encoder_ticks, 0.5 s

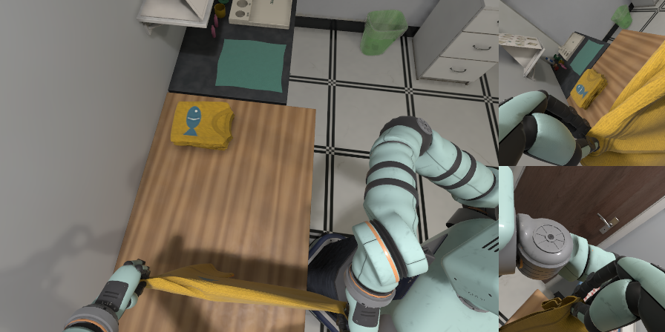R joints 127 11 -46 82 150 -95 11, 226 202 383, 0 0 -100, -61 79 0, 0, tips 12 40 101, 19 47 105, 1 45 104. L joints 96 88 -42 66 155 -121 1, 525 430 382, 6 5 -100, -60 80 1, 0, tips 16 -35 103, 18 -48 106, 8 -46 105. Torso joints 178. Base. Camera 404 269 901, 25 -25 -93, -71 -71 0
3497,2171,1526,2982,3754,972,2174,0,12,40,101,19,47,105,1,45,104,3138,3044,1565,2800,3810,667,2059,0,16,-35,103,18,-48,106,8,-46,105,178,0,0,2048

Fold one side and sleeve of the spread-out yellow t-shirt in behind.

3422,2202,1508,3066,3712,994,2167,0,18,68,82,15,21,90,4,34,98,3060,3037,1586,2863,3748,780,2017,0,19,-68,81,15,-20,89,4,-32,98,178,0,0,2048
